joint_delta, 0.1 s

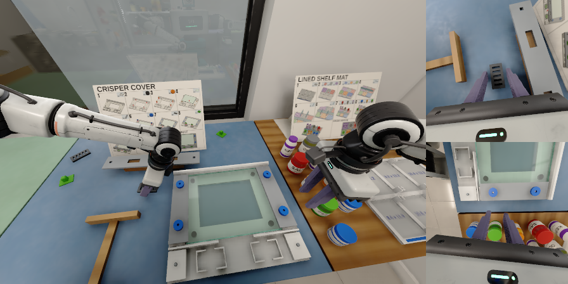R joints 78 69 -75 131 -91 95 154, 335 -269 98, 0 0 -100, 100 -3 0, 34. L joints 99 29 -121 109 84 -92 -9, 401 248 19, -1 50 -87, 100 3 1, 51. Torso joints 377. Base. Camera 151 2 498, 71 2 -71, 2 -100 0

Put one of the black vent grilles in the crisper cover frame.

L500500500500500500500460
